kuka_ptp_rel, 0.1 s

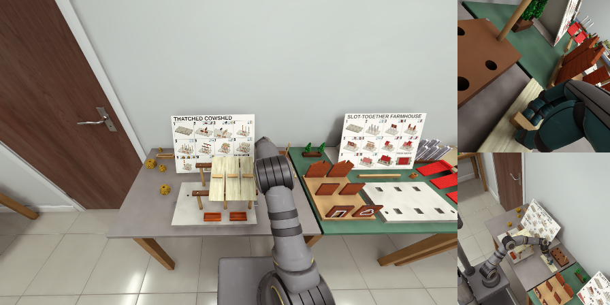R joints -15 47 -23 79 -24 58 103, 557 -110 33, 0 0 -100, -1 -100 0, 15, tips 13 26 105, 20 53 105, 5 53 105. Torso joints 485. Base. Camera 23 157 663, 74 -2 -68, -2 -100 0

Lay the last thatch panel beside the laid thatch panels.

PTP_REL {A1 -0.08, A2 0.04, A3 -0.02, A4 -0.01, A5 -0.06, A6 0.05, A7 0.03}
GRIP(7.3)
SET_thumb({thumb_x -0.5, thumb_y 1.3, thumb_z 0.1})
SET_index({index_x 0.0, index_y -1.7, index_z 0.0})
SET_middle({middle_x 0.0, middle_y -1.7, middle_z 0.0})
